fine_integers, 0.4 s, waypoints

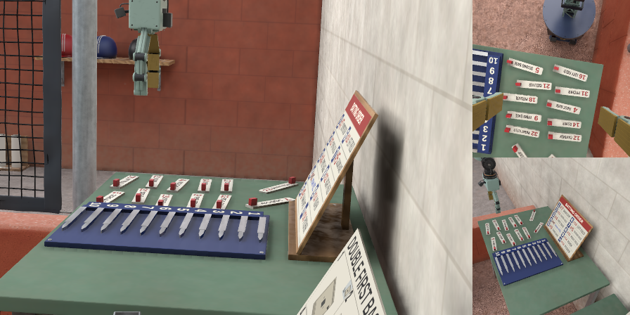R 638 -68 267, 0 0 -100, -2 100 0, 176. Camera 1005 -2039 489, -6 98 -19, 100 7 4
63798,-6831,26702,-249,31408,-6,17598

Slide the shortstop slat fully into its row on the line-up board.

69723,-9173,23005,-2567,31421,6,12878
